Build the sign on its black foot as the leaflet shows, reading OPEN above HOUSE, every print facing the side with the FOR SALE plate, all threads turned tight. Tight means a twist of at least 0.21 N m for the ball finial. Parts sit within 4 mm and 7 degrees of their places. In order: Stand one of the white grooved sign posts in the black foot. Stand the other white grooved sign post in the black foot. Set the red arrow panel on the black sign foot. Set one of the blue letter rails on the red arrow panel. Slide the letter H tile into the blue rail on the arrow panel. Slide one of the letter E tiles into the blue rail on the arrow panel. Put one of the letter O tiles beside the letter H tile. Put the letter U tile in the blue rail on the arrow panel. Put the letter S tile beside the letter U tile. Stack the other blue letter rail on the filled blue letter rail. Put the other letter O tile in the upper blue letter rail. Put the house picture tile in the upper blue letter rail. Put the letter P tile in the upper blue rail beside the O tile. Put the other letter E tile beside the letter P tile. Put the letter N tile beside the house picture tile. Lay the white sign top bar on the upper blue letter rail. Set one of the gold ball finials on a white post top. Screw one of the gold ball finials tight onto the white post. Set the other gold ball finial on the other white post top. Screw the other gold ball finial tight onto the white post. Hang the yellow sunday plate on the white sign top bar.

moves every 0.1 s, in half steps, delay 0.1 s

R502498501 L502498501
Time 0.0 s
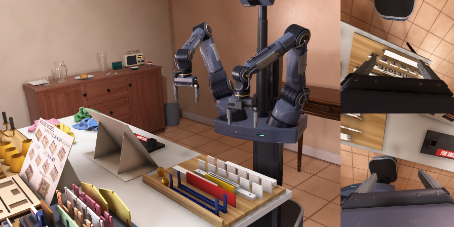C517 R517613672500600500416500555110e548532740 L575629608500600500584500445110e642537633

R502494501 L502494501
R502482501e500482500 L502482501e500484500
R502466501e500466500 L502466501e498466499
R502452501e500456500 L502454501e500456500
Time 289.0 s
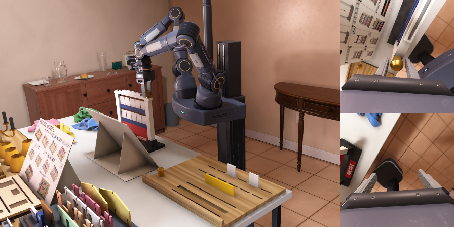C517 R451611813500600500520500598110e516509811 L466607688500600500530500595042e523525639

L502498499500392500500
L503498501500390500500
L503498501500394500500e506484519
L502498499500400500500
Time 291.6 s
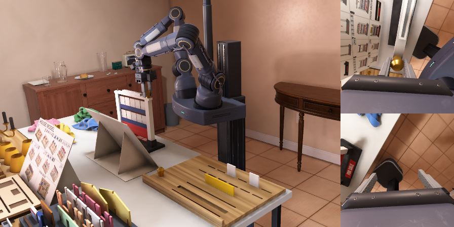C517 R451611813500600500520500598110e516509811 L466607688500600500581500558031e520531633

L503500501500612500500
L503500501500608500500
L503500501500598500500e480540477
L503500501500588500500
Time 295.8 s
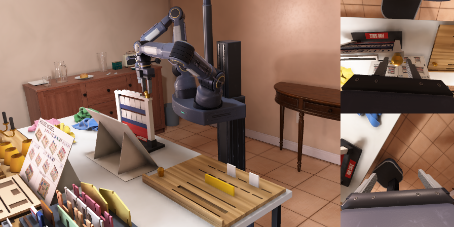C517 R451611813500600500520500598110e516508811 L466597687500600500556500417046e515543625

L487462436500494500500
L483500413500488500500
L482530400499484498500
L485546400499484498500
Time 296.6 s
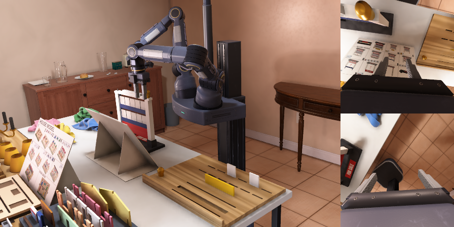C517 R451611812500600500520500598110e516509811 L461605651500600500571500430046e531552613

L521566412498484501500
L526568416498484501500
L529568417500482500500
L534568418500482500500
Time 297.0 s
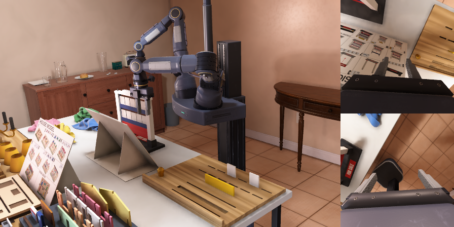C517 R451611812500600500520500598110e516509811 L465619632500600500579500439046e541558608

L535570420498482501500
L535572425498484501500e544540484
L535574425500484500500e538546485
L535576427500482500500e534544487
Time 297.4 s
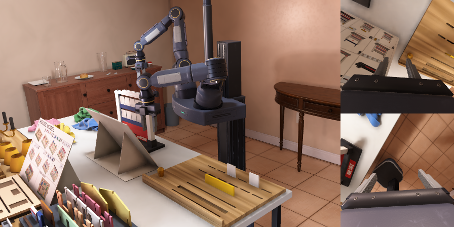C517 R451611812500600500520500598110e516509811 L472635614500600500587500450046e550567605

L531578434498484501500
L530586439498486501500
L524586454500490500500
L515578471500494500500
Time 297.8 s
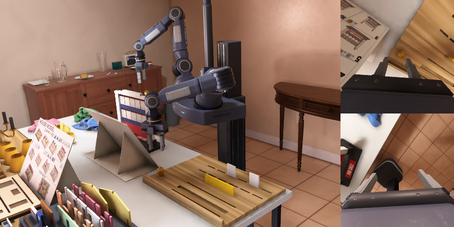C517 R451611812500600500520500598110e516508811 L479654600500600500592500460046e554576603

L508562486
L502538496e496530498
L501518502
L501506502
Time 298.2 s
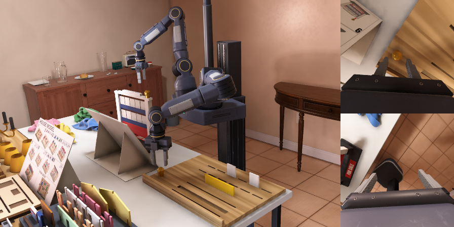C517 R451611812500600500520500598110e516509811 L480666597500600500592500462046e554583602

hold
hold
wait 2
L502498503
hold
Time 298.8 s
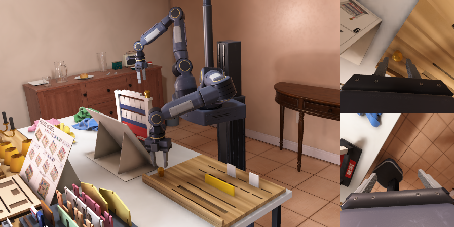C517 R451611812500600500520500598110e516509811 L480666597500600500592500462046e554583602

hold
L501498502
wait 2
L501508502
L502520499
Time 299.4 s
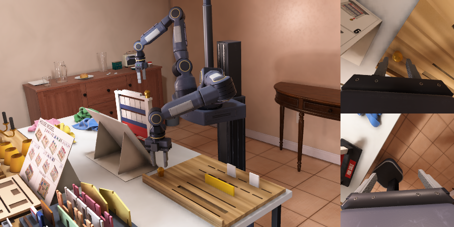C517 R451611812500600500520500598110e516509811 L480667598500600500592500462046e554583602

L502532499
L502536499
L501534502
L501526502500500500460
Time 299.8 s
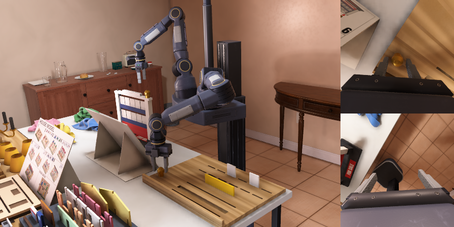C517 R451611812500600500520500598110e516509811 L480674597500600500592500462046e553587602

L501512502500500500460
L501502502500500500460
L501498502500500500460
hold
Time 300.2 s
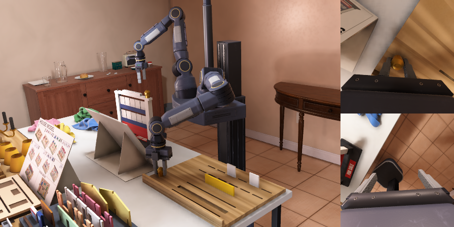C517 R451611812500600500520500598110e516509811 L480676597501600500592500462030e552589602

hold
L501496502
L501488502
L503474501
L501452502
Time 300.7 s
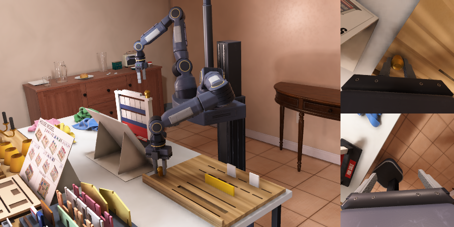C517 R451611812500600500520500598110e516509811 L480674597500600500592500462030e552587602

L500432504500498500500e510466501
L498412508500490500500e511456503
L496402514500480500500
L492396523500466500500
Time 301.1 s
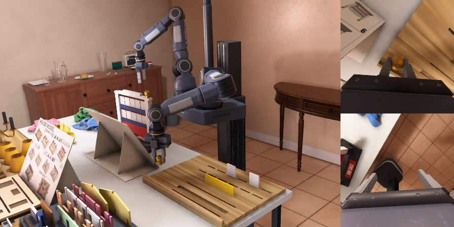C517 R451611812500600500520500598110e516508811 L479656599500600500595500469030e554577603

L489400534500452500500
L484406541500442500500
L481412548500438500500e487448514
L481418555500436500500
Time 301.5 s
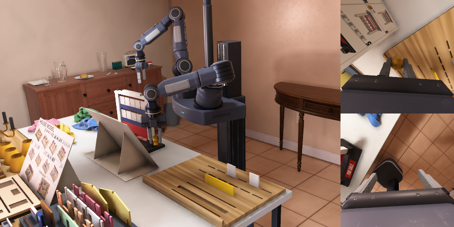C517 R451611812500600500520500598110e516509811 L476636607500600500600500510030e553563606

L477422561500434500500
L473430566502436499500
L471434574503434501500
L472442576501434502500
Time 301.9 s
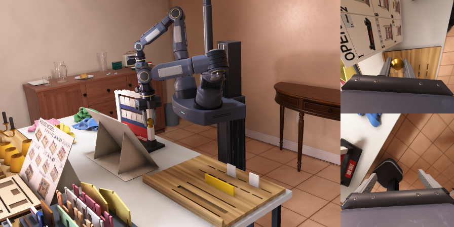C517 R451611812500600500520500598110e516509811 L470620621500600500583500555030e547552610

L469448580500436500500
L467454583500436500500e452466525
L467456583500434500500e452470525
L467460583500434500500
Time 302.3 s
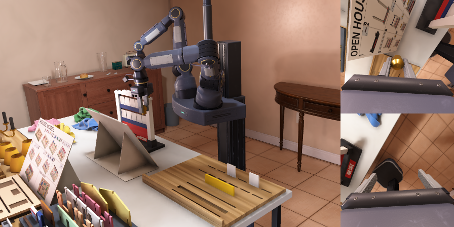C517 R451611812500600500520500598110e516508811 L463610639500600500547500588030e537543616

L466464586500436500500
L464468587501436502500
L465470591501434502500
L465474591501434502500
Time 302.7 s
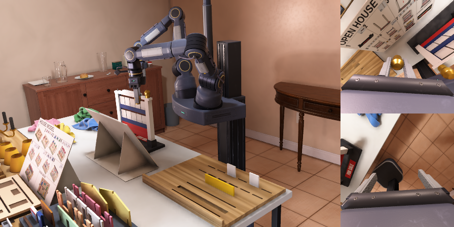C517 R451611813500600500520500598110e516508811 L455603658500600500500500600030e525537625

L464476590500434500500
L464478590500434500500e436492545
L464480590500436500500e438496549
L464480590501434502500e441494554
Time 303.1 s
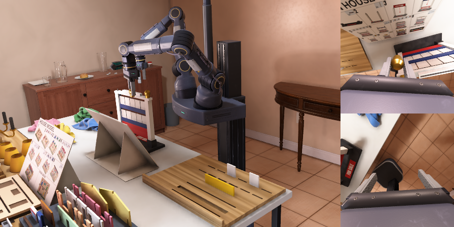C517 R451611813500600500520500598110e516509811 L446599678501600500453500588030e512534635

L465480591501434502500
L465480591501434502500
L464480590500436500500
L464480587500436500500
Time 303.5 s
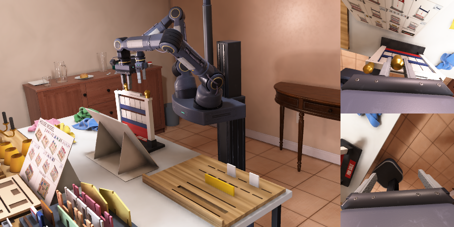C517 R451611813500600500520500598110e516509811 L438595698500600500417500556030e500533650

L465480589500436500500
L465482589501436502500
L465484589501436502500
L464486590501438502500
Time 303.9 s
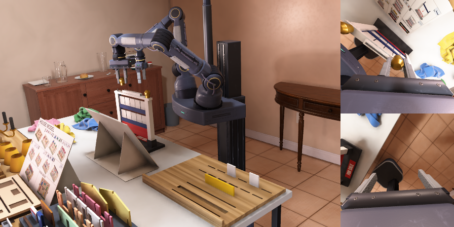C517 R451611813500600500520500598110e516509811 L430591717500600500400500510030e490534668

L463492592500444500500
L463504592500456500500
L466518586501468502500
L476538559499482503500
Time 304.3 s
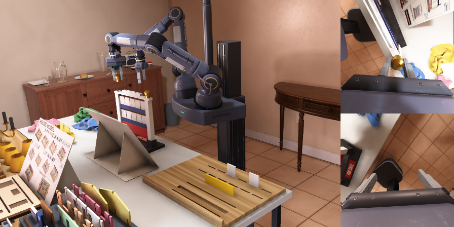C517 R451611813500600500520500598110e516509811 L421592738501600500403501475030e482541689

L488550535
L495544515
L501528502
L503512498
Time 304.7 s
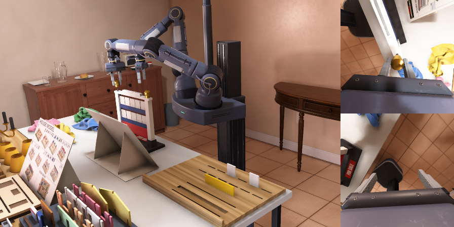C517 R451611813500600500520500598110e516509811 L419601742500600500404500473030e480545693

hold
hold
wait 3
L504498495
hold
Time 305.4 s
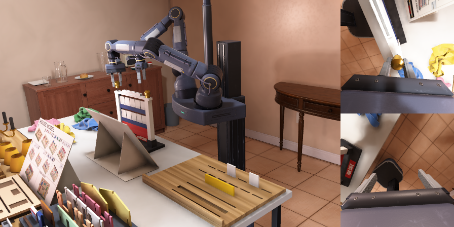C517 R451611813500600500520500598110e516509811 L419602743500600500404500473030e480545692

L502498496
hold
hold
hold
L503502498
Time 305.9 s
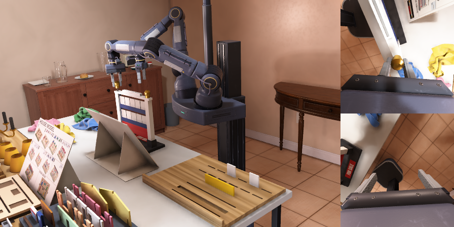C517 R451611813500600500520500598110e516509811 L419602742500600500404500473030e480545692

L502506499
L502508499
L502508499
L503508498
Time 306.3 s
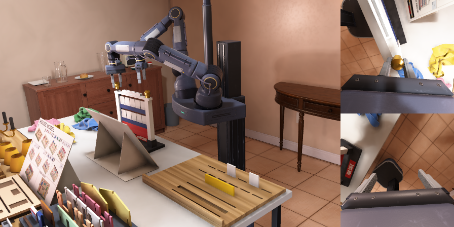C517 R451611813500600500520500598110e516509811 L419604742500600500404500473030e479545692

L503508498
L503506498
L503504498
L502502499
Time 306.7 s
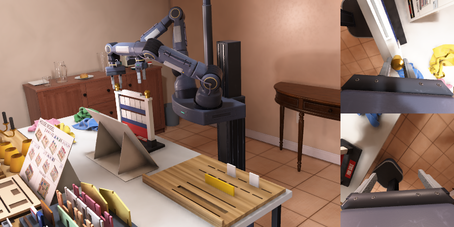C517 R451611813500600500520500598110e516509811 L419605742500600500404500473030e479546691

hold
hold
L503498498
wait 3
L502500499500530500509
L502502499500562500500
